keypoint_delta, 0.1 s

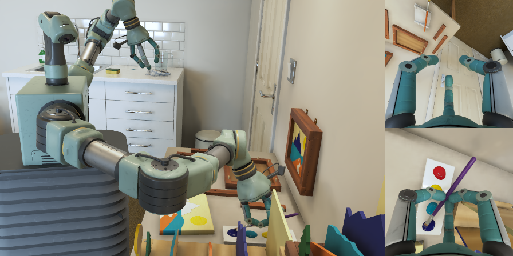R 228 528 819, 48 87 -14, -29 0 -96, 4, tips 0 -15 132, 7 4 131, -6 4 132. L -163 201 1403, 37 91 17, -84 24 49, 47, tips 0 32 147, 27 -16 146, -27 -16 146. Base. Camera 593, 1 31 95, 100 -4 0

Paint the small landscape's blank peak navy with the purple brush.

R502500495498501495501501504t500503498i496497498m503497497 L500500500504499498496501502t500500500i500500500m500500500 B500500500
